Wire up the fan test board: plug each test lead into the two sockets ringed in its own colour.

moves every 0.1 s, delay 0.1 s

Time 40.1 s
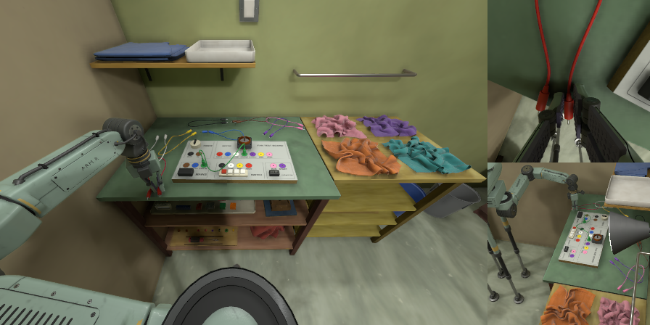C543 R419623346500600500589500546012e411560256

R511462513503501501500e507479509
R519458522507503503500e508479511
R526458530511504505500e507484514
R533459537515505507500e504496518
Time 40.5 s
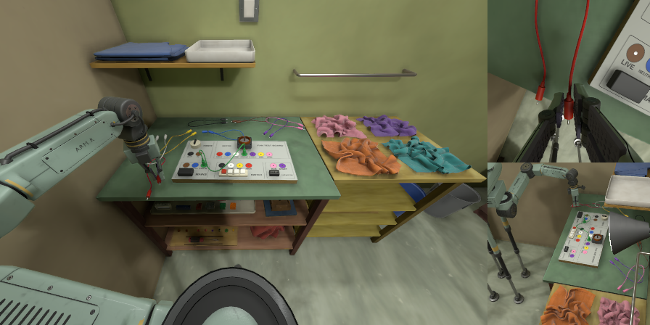C543 R425607353497600507590500544013e414552261

R537466541519505509500
R541473544522505509500
R543480544524505509500
R546488545526506509500e505497515
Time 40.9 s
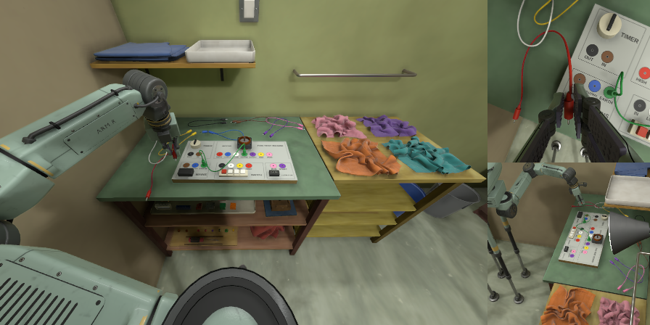C543 R438595368487595529592501538013e415551266

R548498545527506509500e506500519
R548509544526506509500e506506525
R547519541522506507500e506514532
R542528536517506504500e508518535
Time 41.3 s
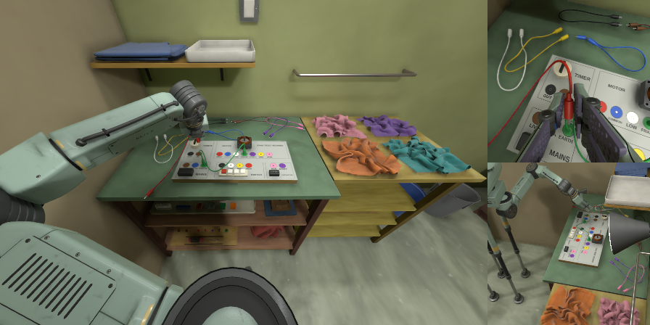C543 R457593387479576562595501531013e418551275

R531533527510504502500e507522531
R519537517e504523523
R508535508e502518514
R501527502e499513505
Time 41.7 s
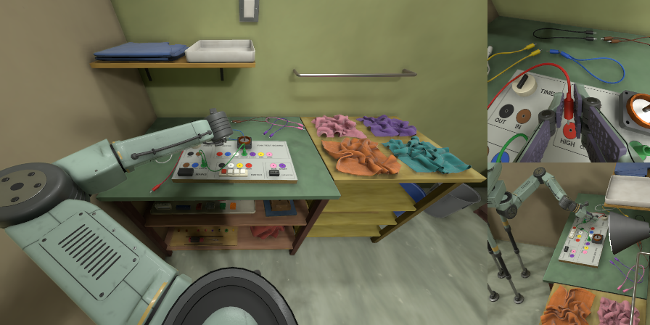C543 R471605399480564574597500526013e420559288

R500518500e499511503
hold
hold
hold
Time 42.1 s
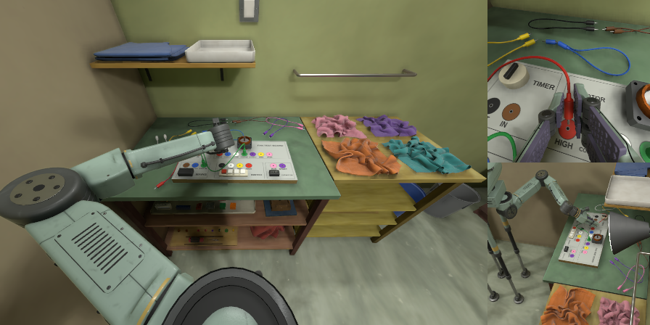C543 R471613399480564574597500526013e420564290

hold
R500503497
R500505495
R500506496
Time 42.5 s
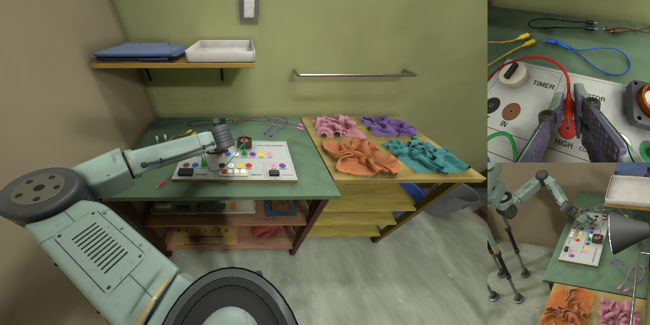C543 R471613399480564574597500526013e420564290

R500505498
R500504500
R500503500499500500500
R500502499497500499500
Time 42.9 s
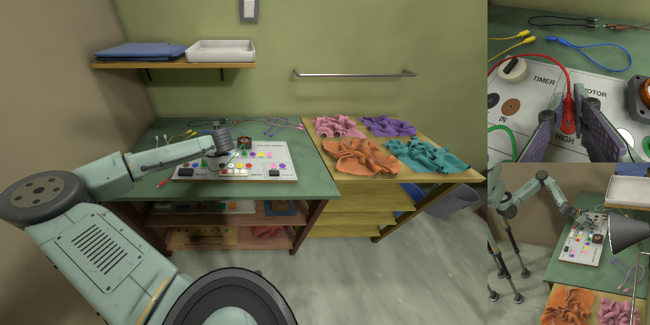C543 R471615398480564575597500526013e420565290

R500500497495500499500
R501499496493500498500
R501498495492500498500
R501498495491500498500
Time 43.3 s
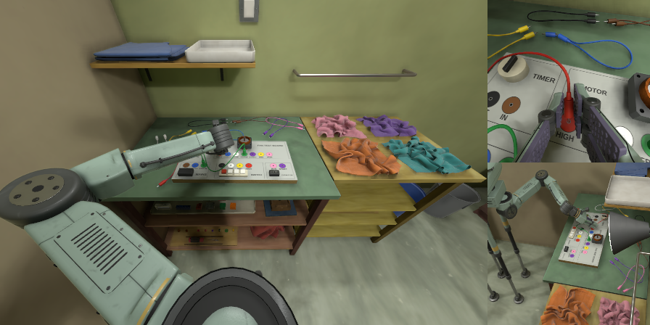C543 R472615397481568571597500526013e420563290

R501498495491500498500
R501498496492500498500
R501499496492500498500
R501499497493500498500
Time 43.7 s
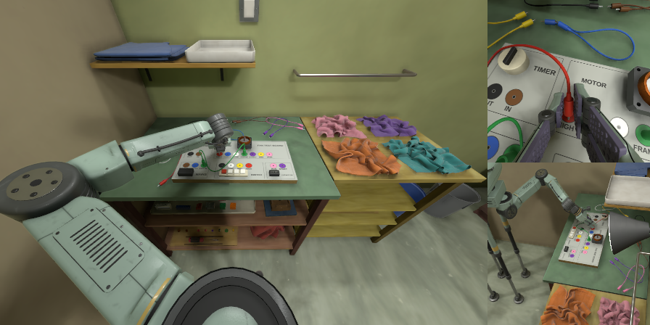C543 R472614395483577562597500526013e421560291

R501499498494500498500e503494502
R501500498
hold
hold
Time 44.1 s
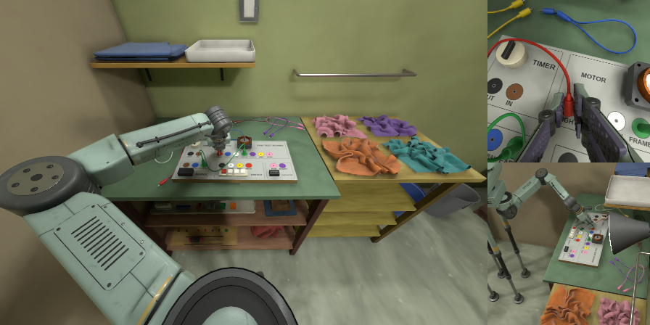C543 R472614394485582555597500526013e423558292

hold
R500495500
R500492501
R499494503506500502500
R499499505511500503500
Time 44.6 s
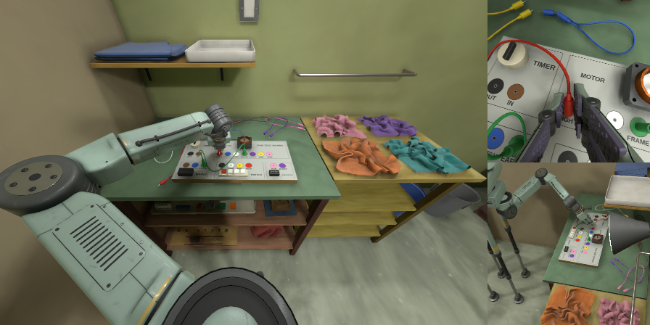C543 R472612394485582556597500526013e423558291

R498502506514500504500
R498501506514501504500
R499501504512501503500
R500501503508500502500
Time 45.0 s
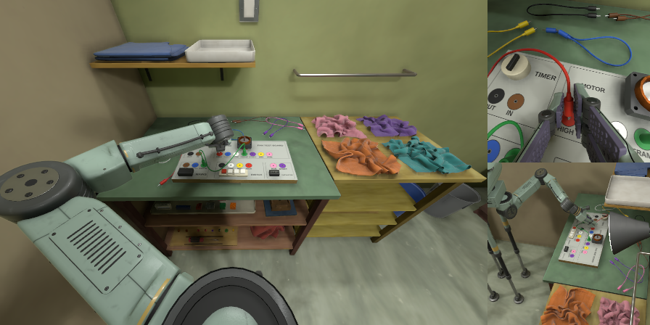C543 R472612397481569570597501525013e420561289

R500500501504500501500
hold
R500500500
hold
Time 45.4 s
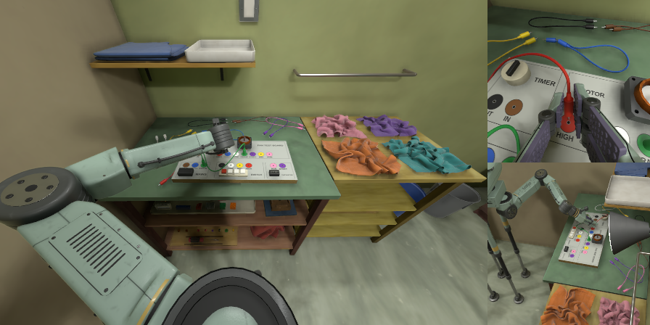C543 R472612397480565574597500525013e420562289

hold
hold
R500503498
R500506497
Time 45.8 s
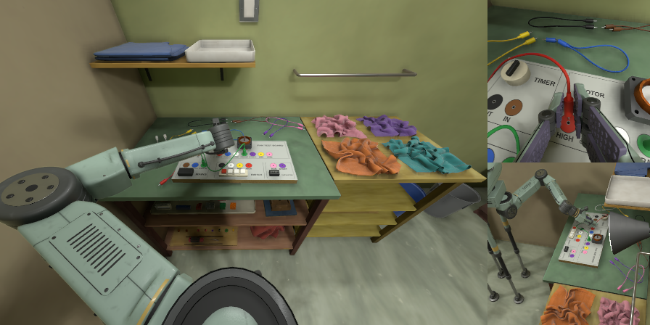C543 R472613397480565574597500525013e420562289

R500507497
R500505499
R500504500
R500503500
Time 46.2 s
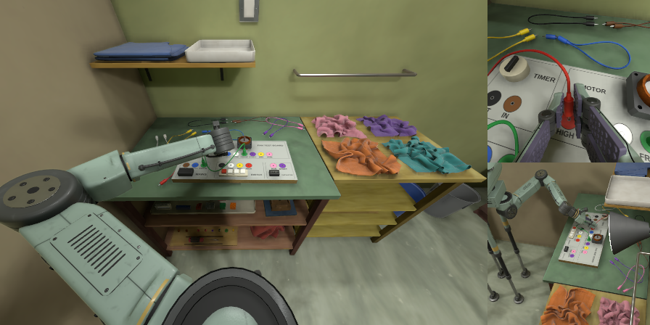C543 R472615396481565574597500525013e419563289

R500501499496500499500
R500500497492500497500
R501499496488500497500
R501499496487500497500
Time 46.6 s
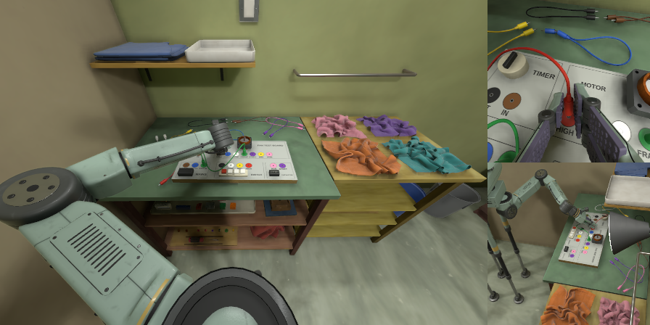C543 R472615396482570569597499525013e420562289

R501499496487500497500e507489507
R501499497490500497500e506491506
R501500498494500499500
hold
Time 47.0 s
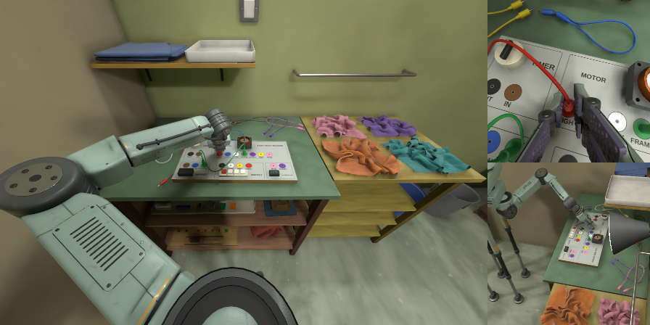C543 R472615394485582556597500525013e423558292

hold
R500500500
R500500500500500500490
R500500501499500499500
R500501501498500499500
